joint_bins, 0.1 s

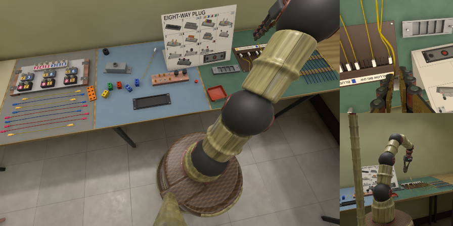R joints 61 24 18 64 15 69 -43, 428 -589 195, 25 3 -97, 37 92 13, 9. Torso joints 29. Base. Camera 28 157 737, 37 -20 -91, -47 -88 0

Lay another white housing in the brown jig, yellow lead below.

130 134 129 124 130 126 120 13 128 128 128 128
